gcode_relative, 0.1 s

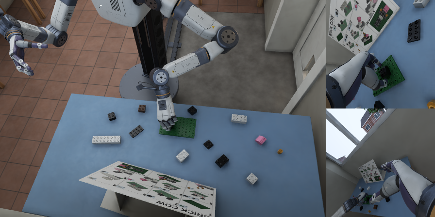R 539 -48 341, -19 96 -19, 98 19 -3, 96, tips 15 -12 123, 21 106 124, 4 106 125, -13 107 122, -28 104 102. L 432 452 34, -8 31 -95, -94 -34 -3, 30, tips 15 -16 124, 15 -78 125, 6 -44 73, -10 -41 64, -21 -39 58. Base. Camera 838 742 1002, -40 -31 -86, -48 87 -9

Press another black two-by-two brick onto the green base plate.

T2 G91 G1 X-4.3 Y2.2 Z4.3 A0.0 B0.0 C-1.5 S34.7
